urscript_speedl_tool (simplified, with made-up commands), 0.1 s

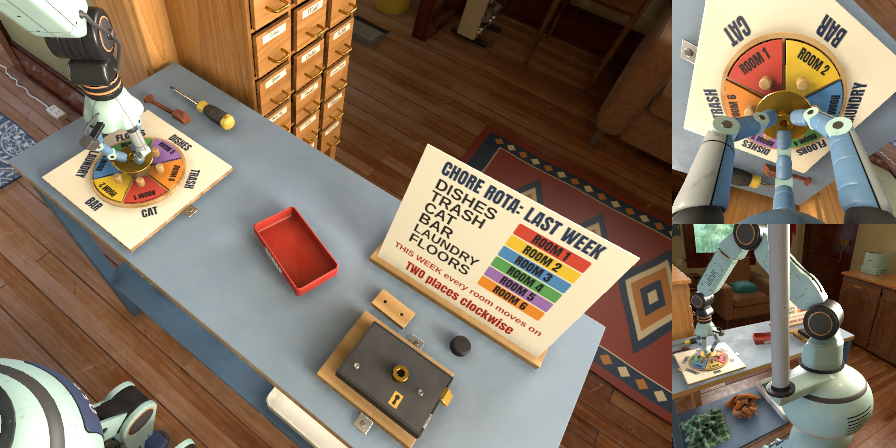R -340 659 591, 0 100 -1, -80 1 59, 17, tips 0 -17 146, 15 9 146, -13 8 145. Base. Camera 724, 7 83 56, 100 -8 0

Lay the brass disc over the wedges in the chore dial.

speedl(in_tool([0.010, -0.001, 0.010, 0.00, 0.00, 0.00]), a=5)
rq_move(252)
set_thumb([0.000, 0.000, 0.000])
set_index([0.000, 0.000, 0.000])
set_middle([0.000, 0.000, 0.000])
set_base([0.000, 0.000, 0.00])
